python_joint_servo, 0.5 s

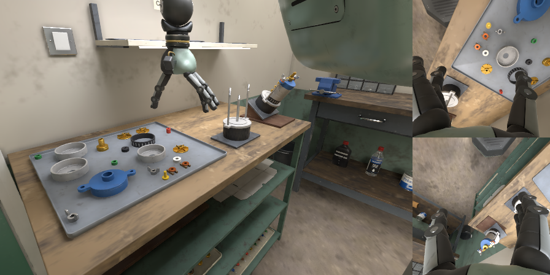R joints 140 36 -123 120 -70 33 79, 449 -183 362, 0 0 -100, 0 100 0, 126, tips 0 -75 145, 23 74 147, 0 74 147, -23 74 147. L joints 115 57 -122 128 -74 4 56, 409 282 194, -1 0 -100, 22 98 0, 126, tips 0 76 145, 23 -99 132, 0 -74 147, -23 -99 132. Torso joints 834. Base. Camera -153 219 343, 92 -2 -40, -2 -100 2
right.servo_j([2.445, 0.628, -2.145, 2.102, -1.216, 0.581, 1.376])
right.gripper.move(0.126)
right.move_thumb(0.000, -0.075, 0.145)
right.move_index(0.023, 0.074, 0.147)
right.move_middle(0.000, 0.074, 0.147)
right.move_ring(-0.023, 0.074, 0.147)
left.servo_j([2.011, 0.997, -2.134, 2.241, -1.288, 0.071, 0.970])
left.gripper.move(0.126)
left.move_thumb(0.000, 0.076, 0.145)
left.move_index(0.023, -0.099, 0.132)
left.move_middle(0.000, -0.074, 0.147)
left.move_ring(-0.023, -0.099, 0.132)
torso.move(0.834)
base.move(0.000, 0.000, 0.000)

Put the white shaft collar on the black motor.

right.servo_j([2.444, 0.628, -2.145, 2.101, -1.216, 0.581, 1.375])
left.servo_j([1.990, 0.997, -2.139, 2.227, -1.277, 0.054, 0.993])
left.gripper.move(0.110)
left.move_thumb(0.000, 0.063, 0.145)
left.move_index(0.023, -0.102, 0.129)
left.move_middle(0.000, -0.061, 0.147)
left.move_ring(-0.023, -0.102, 0.129)
